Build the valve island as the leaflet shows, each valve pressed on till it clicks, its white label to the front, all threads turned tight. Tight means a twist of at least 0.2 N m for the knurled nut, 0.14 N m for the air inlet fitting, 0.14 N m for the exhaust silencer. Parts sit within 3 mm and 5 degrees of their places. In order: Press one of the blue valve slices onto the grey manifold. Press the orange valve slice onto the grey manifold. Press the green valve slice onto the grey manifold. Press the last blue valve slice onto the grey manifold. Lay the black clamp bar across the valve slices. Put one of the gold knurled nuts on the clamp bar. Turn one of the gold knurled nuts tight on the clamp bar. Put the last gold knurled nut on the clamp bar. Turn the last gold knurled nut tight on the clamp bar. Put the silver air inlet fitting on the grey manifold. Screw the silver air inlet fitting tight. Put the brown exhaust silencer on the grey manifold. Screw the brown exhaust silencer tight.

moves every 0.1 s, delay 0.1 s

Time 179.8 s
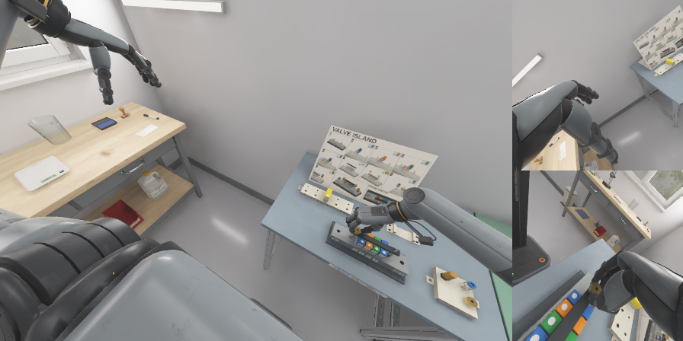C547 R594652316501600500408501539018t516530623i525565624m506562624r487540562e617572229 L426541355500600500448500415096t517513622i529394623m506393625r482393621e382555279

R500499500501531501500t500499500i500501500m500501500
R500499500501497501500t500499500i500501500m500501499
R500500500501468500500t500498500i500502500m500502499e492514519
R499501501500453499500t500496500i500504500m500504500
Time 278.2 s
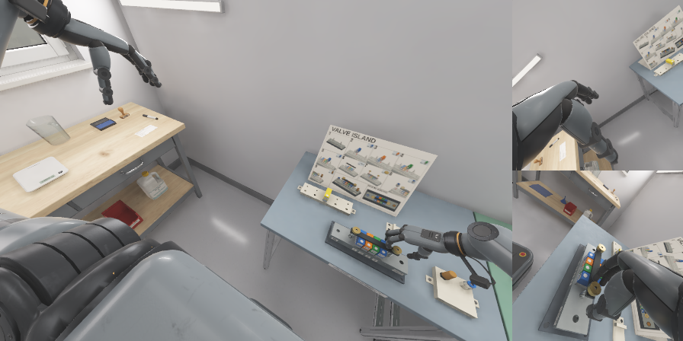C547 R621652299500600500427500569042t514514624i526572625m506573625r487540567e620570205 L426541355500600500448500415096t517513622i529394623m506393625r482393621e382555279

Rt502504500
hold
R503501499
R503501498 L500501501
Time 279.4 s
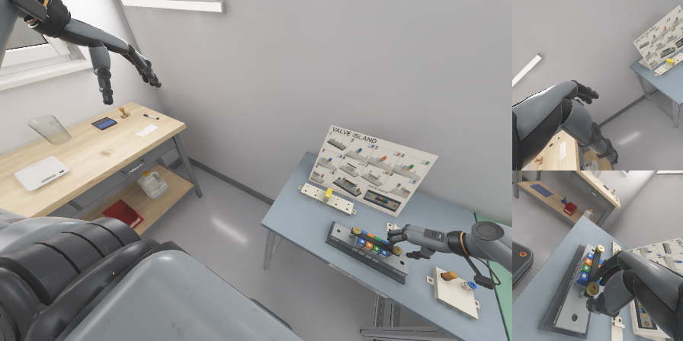C547 R622650298500600500427500569035t517521623i526572625m506573625r487540567e620569205 L426541355500600500448500415096t517513622i529394623m506393625r482393621e382555279

R507488497500504500500i500501500r500501500
R516489493500507500500i500501500r500500501
R527493488500512500500r500499500
R538497484500518500500
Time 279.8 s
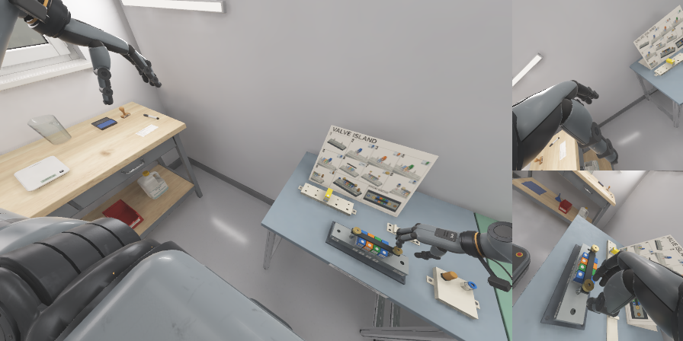C547 R627645296501600500433500574034t517522623i526572625m506572624r487541567e621566202 L426541355500600500448500415096t517513622i529394623m506393625r482393621e382555279

R548499480500523500500
R556501477500527500500e499489484
R560503475501529500500e499490487
R560507475501529500500e500496493
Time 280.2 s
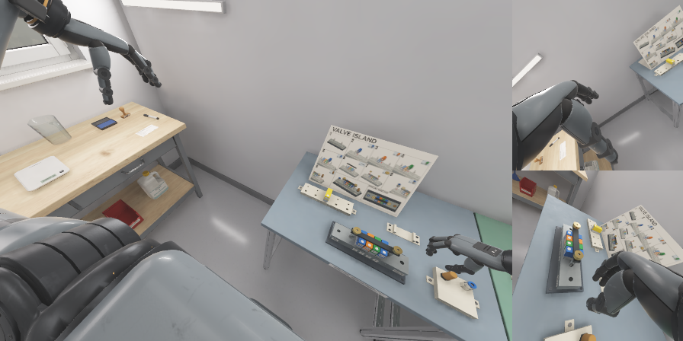C547 R648645287500600500463500593034t517522623i526572625m506572624r487540567e621562195 L426541355500600500448500415096t517513622i529394623m506393625r482393621e382556279

R556514476500527500500
R551520479500524499500
R541523483500519499500
R530523488500514499500
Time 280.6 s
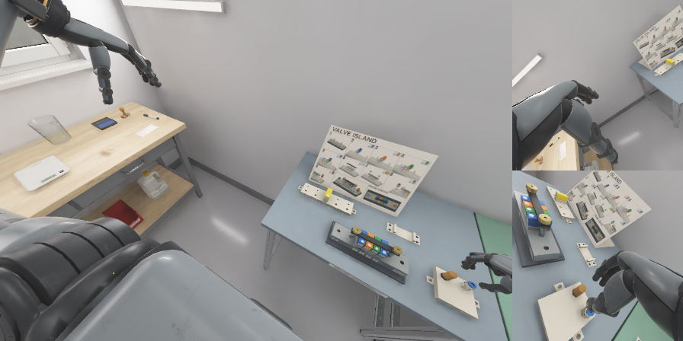C547 R671652277500600501501499600034t517522623i526572625m506572624r487540567e620563194 L426541355500600500448500415096t517513622i529394623m506393625r482393621e382555279

R518518493500509499500 L500500500
R508512496500505499500
R502506498
hold
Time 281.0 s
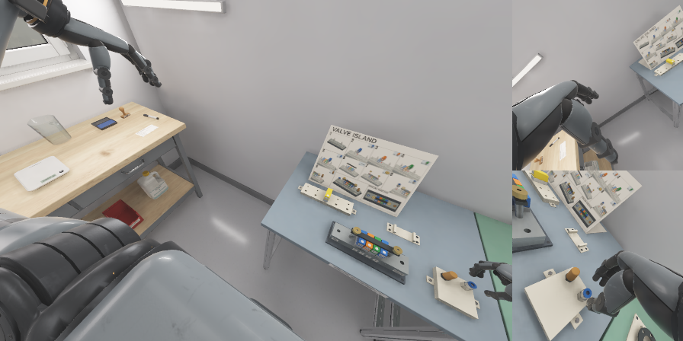C547 R678658274500600501513499599034t517522623i526572625m506572624r487540567e620569197 L426541355500600500448500414096t517513622i529394623m506393625r482393621e382555279

hold
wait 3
R499499501
R498499501
R498499501
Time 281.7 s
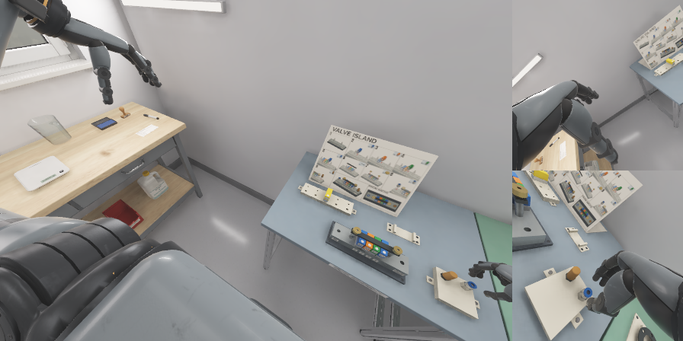C547 R678658274501600501512499599034t517522623i526572625m506572624r487540567e620569197 L426541355500600500448500415096t517513622i529394623m506393625r482393621e382555279

hold
hold
hold
R500501500
R500503500
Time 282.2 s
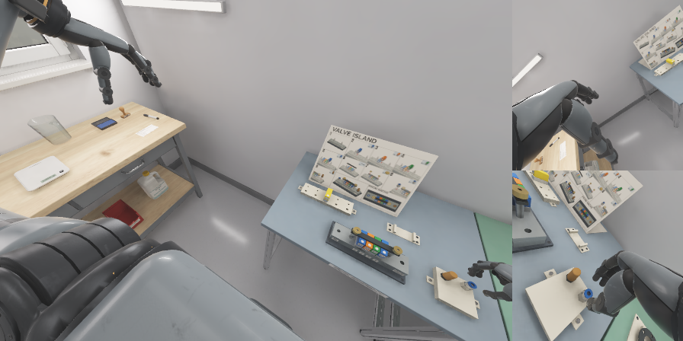C547 R678658275501600501512499599034t517522623i526572625m506572624r487540567e620569196 L426541355500600500448500415096t517513622i529394623m506393625r482393621e382555279

R500506500500501500500
R500509500
R500511499
R501511499t500503500i500497500m500497500
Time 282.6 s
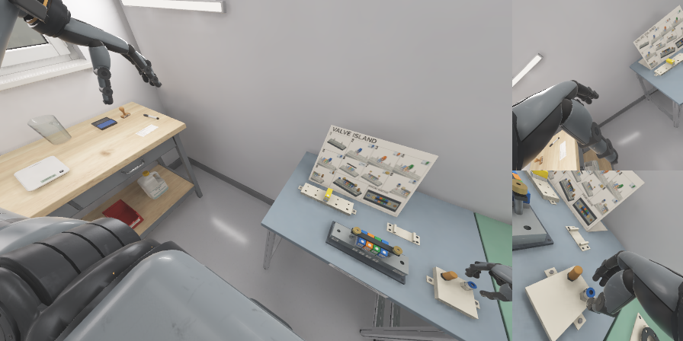C547 R678661275501600501513499599034t517522623i526572625m506572624r487540567e620570197 L426541355500600500448500415096t517513622i529394623m506393625r482393621e382555279

R501510500t500505500i500495500m500495500
R500509500i500495500m500495500
R500506500t500504500i500495500m500495500
R500504500t500504500i500495500m500495500
